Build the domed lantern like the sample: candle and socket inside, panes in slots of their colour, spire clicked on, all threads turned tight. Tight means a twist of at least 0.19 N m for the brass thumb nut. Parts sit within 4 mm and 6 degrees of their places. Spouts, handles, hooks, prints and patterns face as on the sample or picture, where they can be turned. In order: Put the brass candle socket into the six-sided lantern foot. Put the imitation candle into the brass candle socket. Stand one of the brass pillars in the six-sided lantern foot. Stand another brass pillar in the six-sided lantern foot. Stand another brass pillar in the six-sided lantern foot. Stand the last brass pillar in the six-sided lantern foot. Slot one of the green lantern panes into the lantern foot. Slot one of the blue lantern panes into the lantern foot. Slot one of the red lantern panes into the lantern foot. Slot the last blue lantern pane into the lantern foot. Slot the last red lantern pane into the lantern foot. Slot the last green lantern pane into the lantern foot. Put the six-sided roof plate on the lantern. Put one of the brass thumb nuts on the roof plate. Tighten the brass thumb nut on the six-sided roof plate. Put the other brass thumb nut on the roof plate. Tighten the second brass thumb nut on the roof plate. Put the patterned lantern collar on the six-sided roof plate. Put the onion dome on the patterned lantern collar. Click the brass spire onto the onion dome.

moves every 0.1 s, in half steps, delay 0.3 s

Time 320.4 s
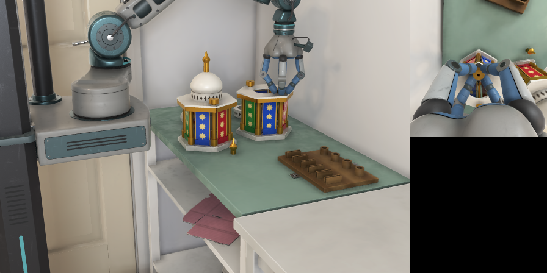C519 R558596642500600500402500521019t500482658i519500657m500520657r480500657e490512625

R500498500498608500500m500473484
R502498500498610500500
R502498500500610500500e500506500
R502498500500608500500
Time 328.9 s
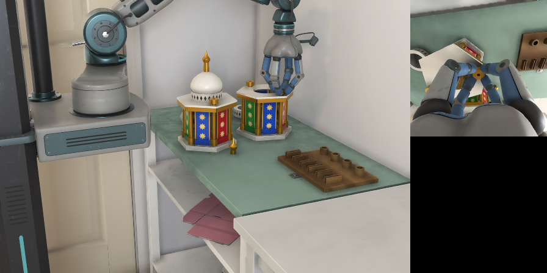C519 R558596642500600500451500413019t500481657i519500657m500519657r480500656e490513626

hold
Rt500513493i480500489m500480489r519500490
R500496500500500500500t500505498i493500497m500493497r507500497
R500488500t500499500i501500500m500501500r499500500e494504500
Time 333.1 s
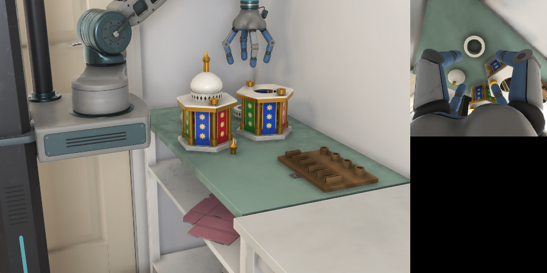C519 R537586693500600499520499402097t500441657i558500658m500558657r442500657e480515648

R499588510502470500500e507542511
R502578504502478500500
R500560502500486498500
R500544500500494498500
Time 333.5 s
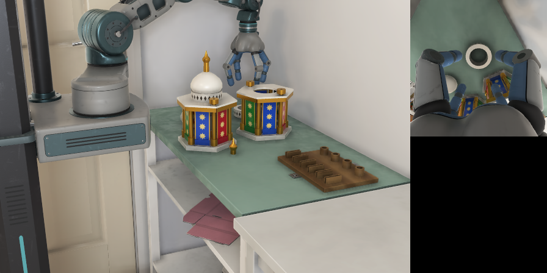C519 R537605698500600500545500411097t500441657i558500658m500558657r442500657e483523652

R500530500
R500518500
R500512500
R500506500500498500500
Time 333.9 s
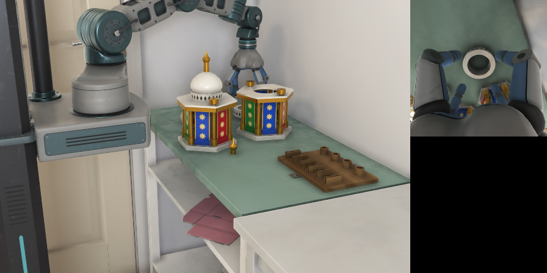C519 R537617698500600500553500415097t500441657i558500658m500558657r442500657e484529654

hold
hold
R500500500
hold
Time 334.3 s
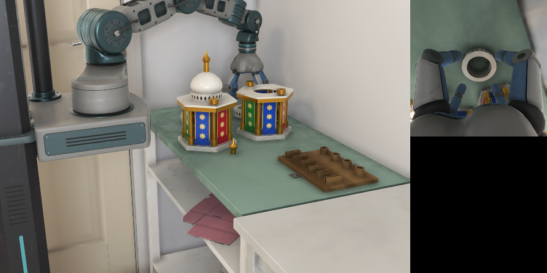C519 R537619698500600500553500415097t500441657i558500658m500558657r442500657e484531654

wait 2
R502510498
R502520498
R502530500
R500534500
R500528500
R500518500
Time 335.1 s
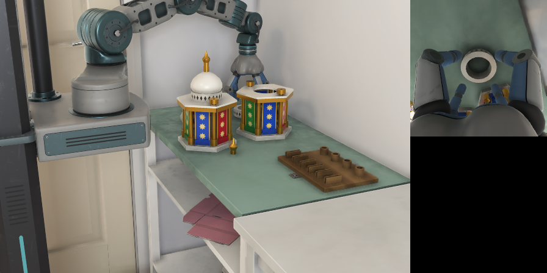C519 R537621698500600500553500415097t500441657i558500658m500558657r442500657e485532654

R500510500
R500506500
hold
hold
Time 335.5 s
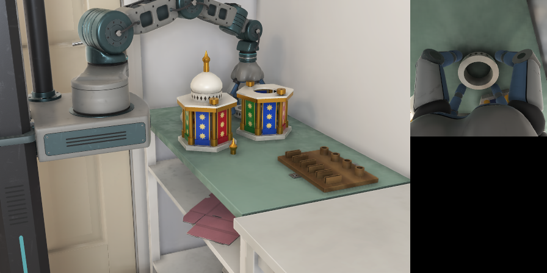C519 R537627698500600500553500415097t500441657i558500658m500558657r442500657e486535655

hold
Rt500505500i495500500m500495500r505500500
hold
Rt500505500m500495500r505500500
Rt500505500i495500500m500495500r505500500
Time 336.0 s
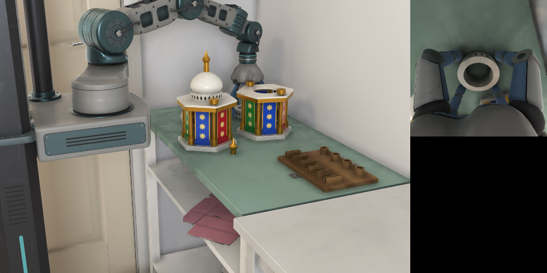C519 R537628698500600500553500415097t500442657i558500658m500558657r442500657e486535655

Rt500505500i495500500m500495500r505500500
Rt500500501i495500500m500495500r505500500
R500500498t500502500i497500500m500497500r503500500
Rt500506499i491500499m500491499r509500499
Rt500511498i485500497m500485497r515500497
Rt500511498i483500497m500483497r517500497
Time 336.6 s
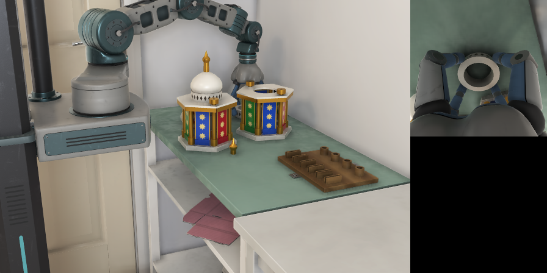C519 R537628698500600500553500415086t500448658i552500658m500552658r448500657e486535655

hold
Ri484500497
hold
hold
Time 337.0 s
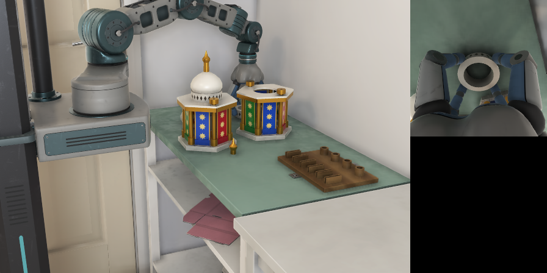C519 R537628698500600500553500415083t500449657i551500658m500551658r449500657e486535655

R500490500
R500478500
R500456500
R500436498
R500414498500502500500e487464491
R498400498500506500500
R496392498500514500500
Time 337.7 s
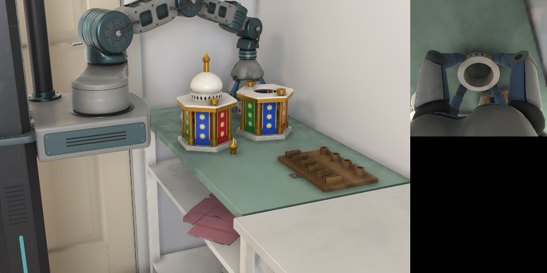C519 R537623698500600500553500415083t500449657i551500658m500551658r449500657e485532655

R496394496500524500500
R497404494498526500500
R495416490498524502500
R498430476500524502500e489476481
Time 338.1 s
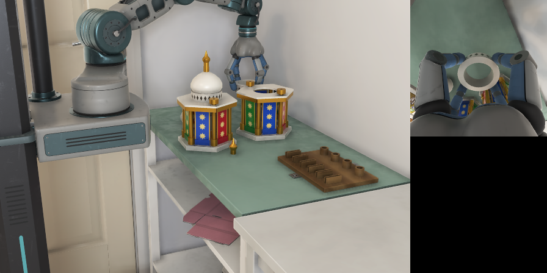C519 R537603698501600500549500413083t500449657i551500658m500551658r449500657e482523652

R504444456500524500500
R512460431500524500500
R523472412500528500500
R532484398500532502500
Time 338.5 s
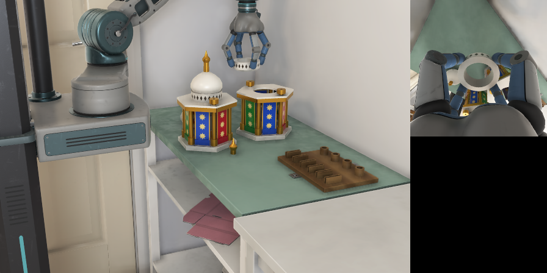C519 R536585695500600500532500405083t500449657i551500658m500551658r449500657e480515649

R533496396500532502500
R532508398498530500500
R530518404498526500500e503498462
R522532426498518500500
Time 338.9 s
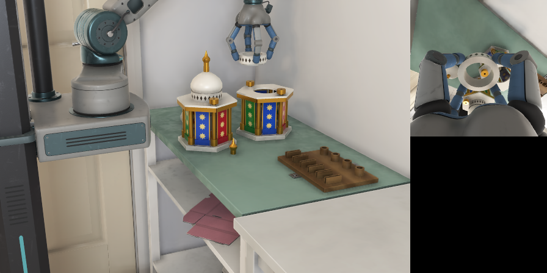C519 R540578678501600500512500401083t500449657i551500658m500551658r449500657e478509640

R514542451500510500500
R508540477
R503532490
R500520498
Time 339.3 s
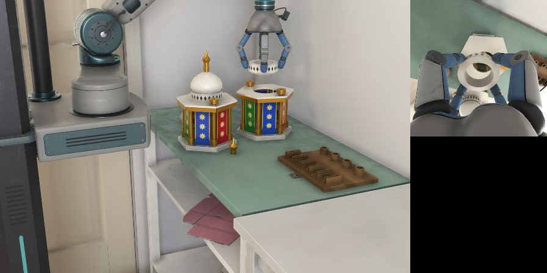C519 R546582658500600500493500400083t500449657i551500658m500551658r449500657e480508632

R500512500
R500508500
hold
R500502500
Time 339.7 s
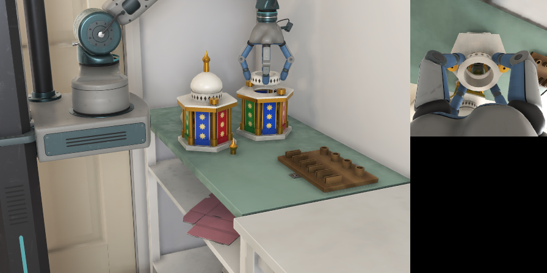C519 R547589655500600500491500400083t500449657i551500658m500551658r449500657e481509630

hold
hold
hold
hold
R500502500
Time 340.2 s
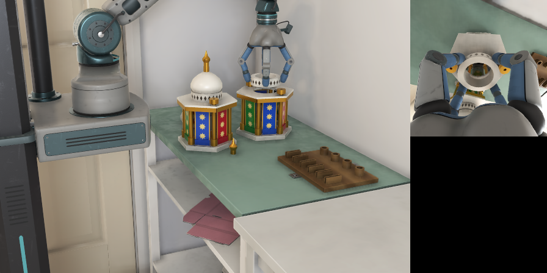C519 R547591655500600500491500400083t500449657i551500658m500551658r449500657e481510631

R500504500
R500508500
R500508502
R500510502
R500510502
R500510500
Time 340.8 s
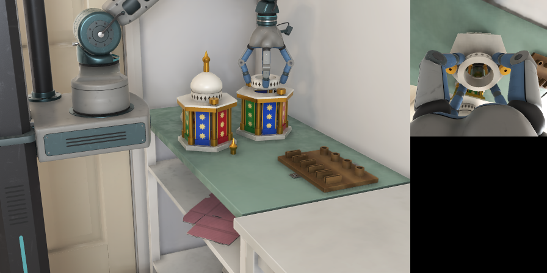C519 R547592655500600500491500400083t500449657i551500658m500551658r449500657e481510631

R500508500
R500508498
R500508500
R500510500
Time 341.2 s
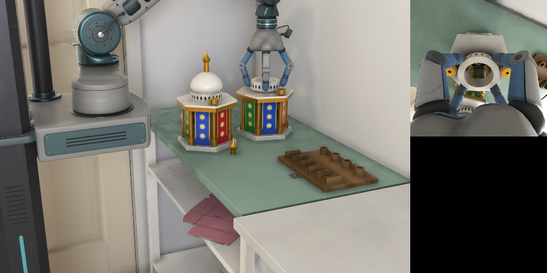C519 R547594655500600500491500400083t500449657i551500658m500551658r449500657e481511631

R500510500
hold
R500500500
hold
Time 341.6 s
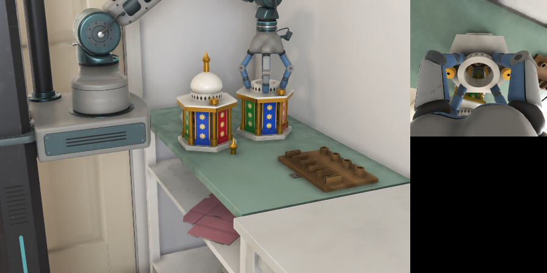C519 R547596655500600500491500400083t500449657i551500658m500551658r449500657e482511631

R500500500
hold
hold
hold
Rt500505500i492500499m500492499r508500499
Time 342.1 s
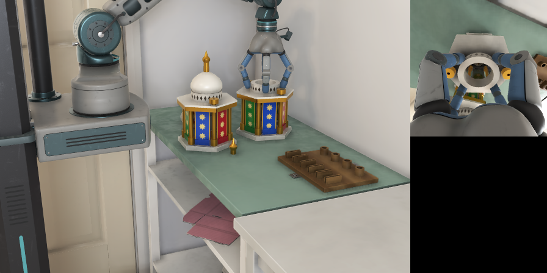C519 R547596655500600500491500400083t500449657i551500658m500551658r449500657e482511631

Rt500500501i499500500m500499500r500500499
R500494500t500498500i502500500m500502500r498500500
R500486500t500496500i504500500m500504500r496500500
R500474500t500491499i510500499m500509499r491500500
R500468500m500509500
R500474500t500495500i506500500m500506500r494500500
R500484498i502500500r498500500
R500488498
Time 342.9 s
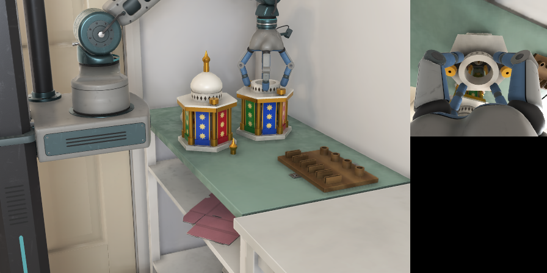C519 R547593655500600500491500400092t500444658i555500658m500555657r445500657e481510631

R500492500
R500494500
hold
hold
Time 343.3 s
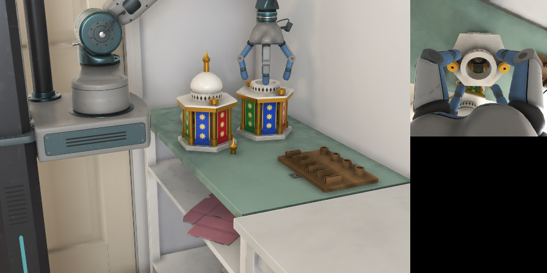C519 R547589655500600500491500400103t500439657i561500657m500561657r439500657e481509631

R500500500
hold
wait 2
R500490500t500512500i488500500m500488500r512500500
R498480500
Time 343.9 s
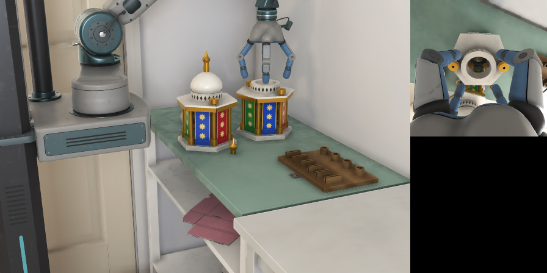C519 R547588655500600500491500400103t500439657i561500657m500561657r439500657e481508631

R490466503t500512500i488500500m500488500r512500500
R479460508500498500500t500512500i488500500m500488500r512500500
R454464520500492500500t500512500i488500500m500488500r512500500
R431476531500488500500t500512500i488500500m500488500r512500500
R415488537500482500500t500512500i488500500m500487500r512500500
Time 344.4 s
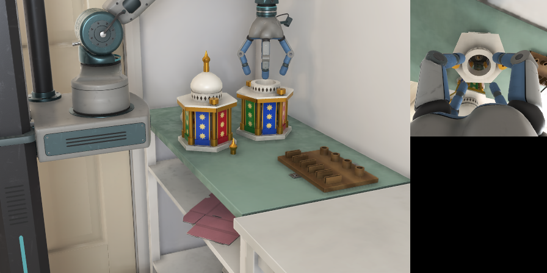C519 R547584655500600500491500400081t500450658i551500657m500551658r450500657e479507630

R407498539500480500500t500512500i488500500m500488500r512500500e431484504
R404504542500478502500t500512500i488500500m500487500r512500500e430490502
R404506544500478500500t500506500i488500500m500488500r512500500
R404512542498478500500t500506500i495500500m500494500r505500500
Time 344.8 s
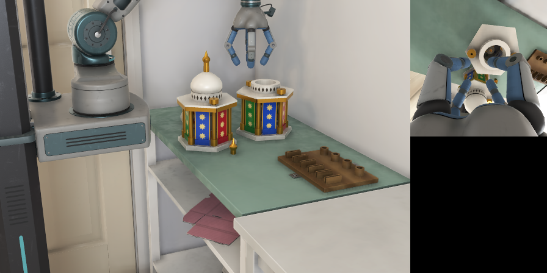C519 R533578661501600500500500400053t500465658i538500658m500537658r463500657e468501631

R406518543498478502500i495500500m500496500r505500500
R410528541500476502500t500504499i496500498m500496498r504500498
R421540538500478500500t500501500i499500500m500499500r501500500
R437558529500480500500i499500500m500499500r501500500e481494514
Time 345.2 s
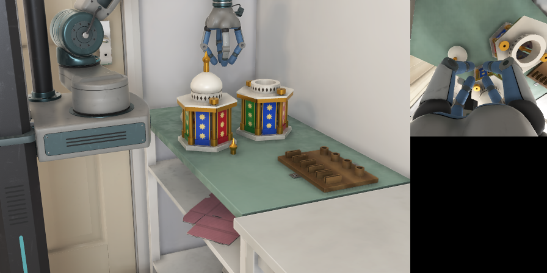C519 R513580670501600500516500401029t500476658i525500658m500524658r476500658e454499631

R454574520500482502500e495498516
R475572512502486502500
R486560505502492500500i499500500
R494544502
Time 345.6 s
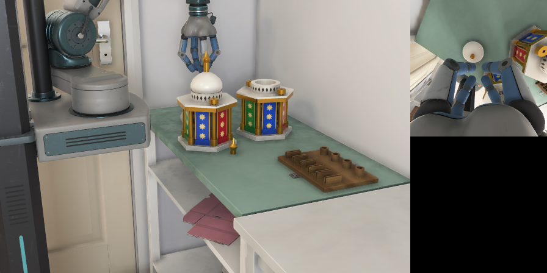C519 R496589678501600500532499405024t500479658i523500657m500522657r478500657e445498633

R500532500500498500500
R502518500
R500512500
R500506500
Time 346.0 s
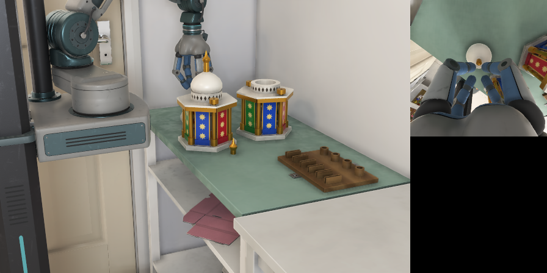C519 R492602680500600500538500407024t500478658i522500657m500522658r478500657e447500637

R500504500
hold
hold
hold
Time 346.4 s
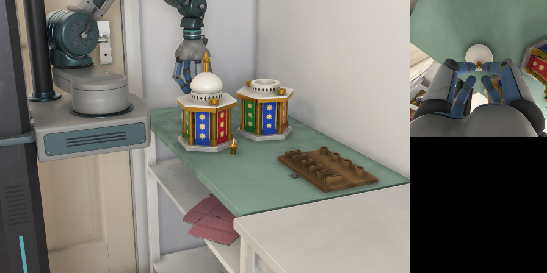C519 R492605680500600500539500408024t500478658i522500657m500522658r478500657e448501638

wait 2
R502508500
R502516500
R502528500
R500536500
R500534500
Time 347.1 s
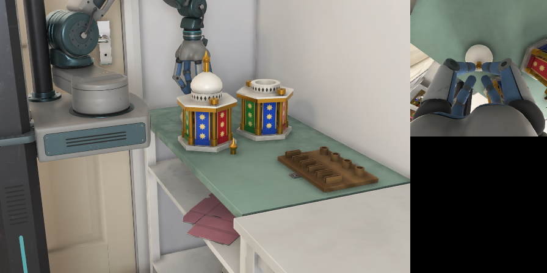C519 R492606680500600500539500408024t500478658i522500657m500522658r478500657e448502638

R500526500
R500518500
R500512500
R500508500
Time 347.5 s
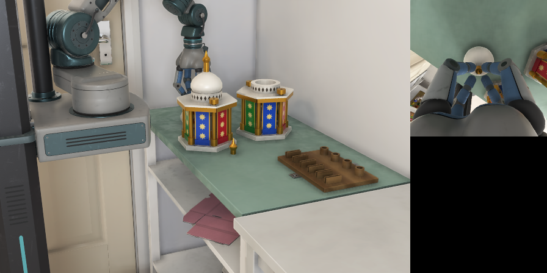C519 R492613680500600500539500408024t500478658i522500657m500522658r478500657e450504640

hold
hold
hold
Rt500506500i495500500m500495500r505500500
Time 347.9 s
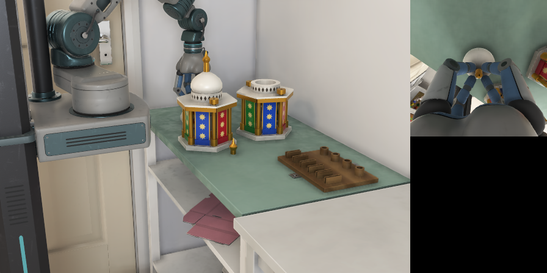C519 R492616680500600500539500408024t500478658i522500657m500522658r478500657e451506641

hold
Rt500506500m500495500r505500500
Rt500506500i495500500m500495500r505500500
Rt500501500i495500500m500497500r505500500
Rt500500499i499500500m500500499r505500500
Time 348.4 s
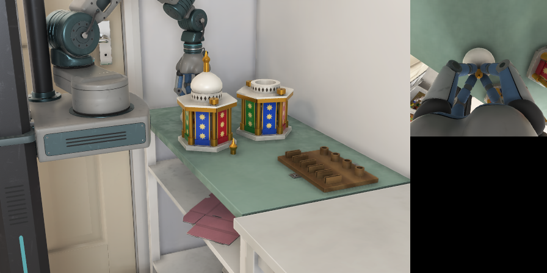C519 R492616680500600500539500408016t500483658i518500657m500518658r482500657e451506641

R500502498t500509495i489500494m500488493r510500494
Rt500517491i479500487m500477487r520500487
Rt500519490i474500484m500473484r524500484
Rt500515492i479500488m500478488r519500488
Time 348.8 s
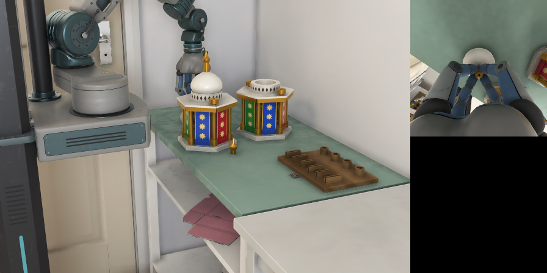C519 R492615680500600500539500408014t500484658i517500658m500517658r485500658e451506641

Rr519500488
Ri479500488r520500488
Rt500515492i478500487m500477487
Rr521500488
Rt500516491i477500486m500476486r522500487
R500494500i476500485r522500486
R500486500t500517491m500475485r523500486
R506470496
R517452493t500517490i475500484m500474484r524500485
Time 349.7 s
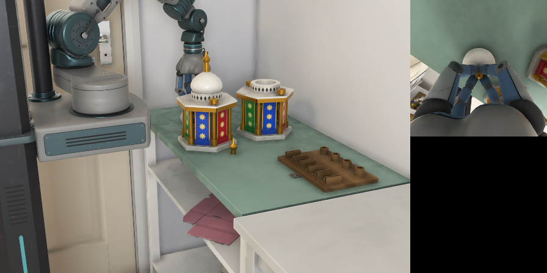C519 R492616680500600500539500408010t500486657i515500657m500516657r486500657e451506641

R537436487t500518490i473500483m500473483r526500484
R558428481t500519489i472500481m500471482r527500482
R570424484
R567416495e521496492
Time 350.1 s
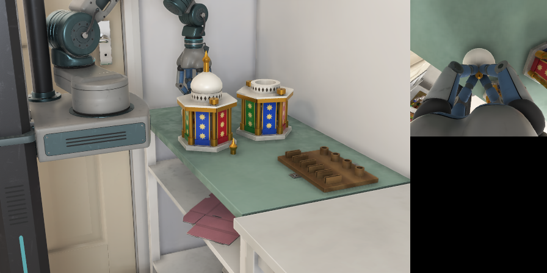C519 R494610679500600500539500408010t500486657i515500657m500515657r486500657e451503639

R562410507e522496498
R555408511e528496504
R562414501
R572424482
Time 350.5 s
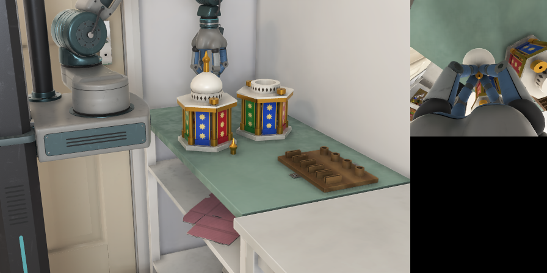C519 R507593677500600500539500408010t500486657i515500657m500515657r486500657e454500636

R579438460
R583456445
R581470436
R580478432
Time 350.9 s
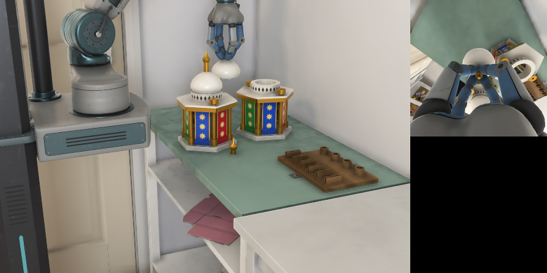C519 R520575676500600500539500408010t500486657i515500657m500515657r486500657e461498636

R571488438
R561500447
R541510463
R522520480
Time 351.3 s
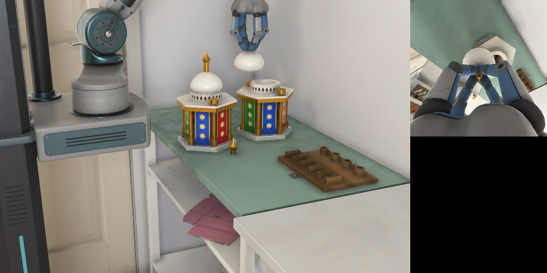C519 R538568664500600500539500408010t500486657i515500657m500515657r486500657e473498632

R507522493
R500516498
R500510500
R500506500
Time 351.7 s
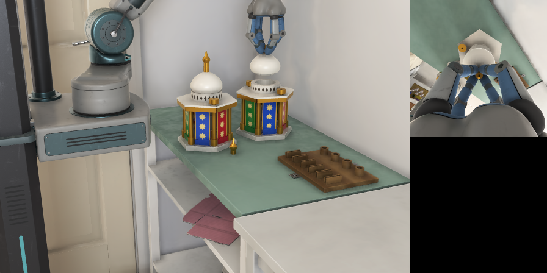C519 R547570655500600500539500408010t500486657i515500657m500515657r486500657e480500629

R500504500
hold
R500500500
hold
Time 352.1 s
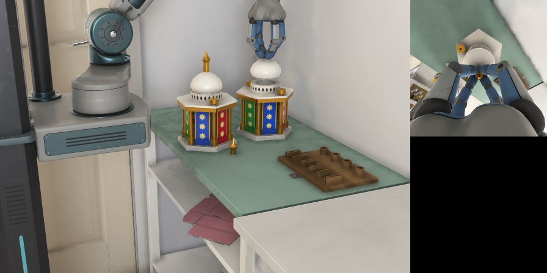C519 R547572655500600500539500408010t500486657i515500657m500515657r486500657e480500629

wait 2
R500500500e498508502
R500504500
R500508502
R502510500
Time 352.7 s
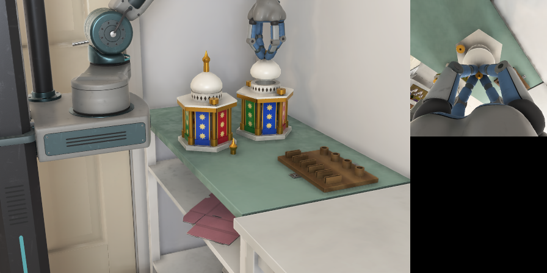C519 R547573655500600500539500408010t500486657i515500657m500515657r486500657e480500629

R500512500
R498510500
R500510500
R500510500
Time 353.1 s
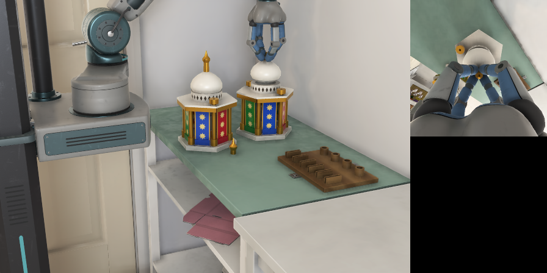C519 R547575655500600500539500408010t500486657i515500657m500515657r486500657e480502630

R500510500
R500510500
R500508500
hold
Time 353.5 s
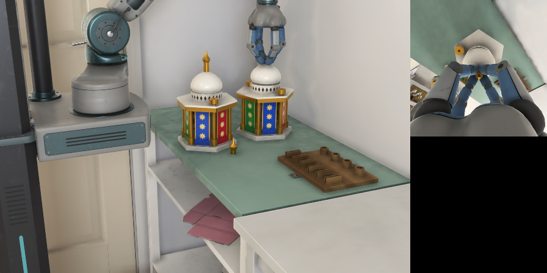C519 R547577655500600500539500408010t500486657i515500657m500515657r486500657e480502630

R500500500
hold
hold
hold
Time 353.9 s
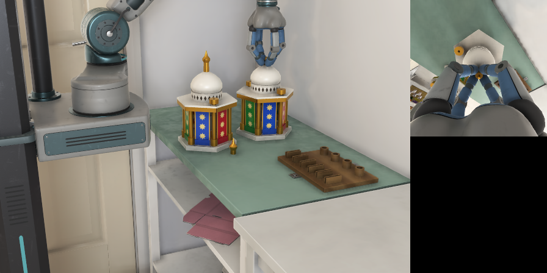C519 R547578655501600500539500408010t500486657i515500657m500515657r486500657e480503630

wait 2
Rt500517490i473500482m501473483
Rt500509496i486500493m500486493r513500493
Rt500499500i501500500m500501500r499500500
Rt500498500i502500500m500502500r498500500
Rt500496500i504500500m500504500r496500500
Rt500491500i508500500m500508500r492500500
Rt500490500i509500500m500509500r491500500
Rt500494500i505500500m500505500r494500500
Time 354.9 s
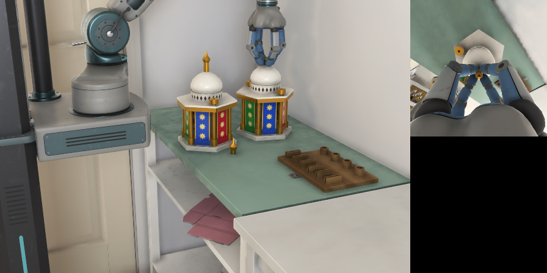C519 R547578655500600500539500408014t500484657i517500657m500518657r484500657e480502630

R500498500
R500490500m500499500
R500478500
R500460500
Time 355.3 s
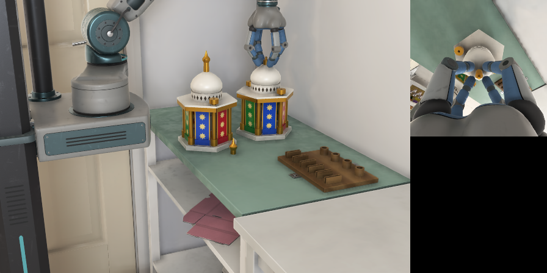C519 R547578655500600500539500408031t500475657i525500657m500525657r476500657e480503630

R498448498
R495454488
R490466477
R482488454502504502500
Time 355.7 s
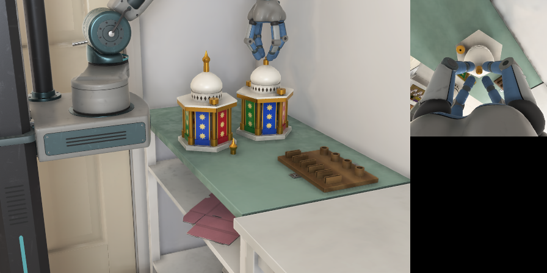C519 R547572655500600500539500408030t500475657i525500657m500524657r476500657e480501630

R473508434502506502500
R468530419504510504500
R465544415505512506500
R463550409507512509500
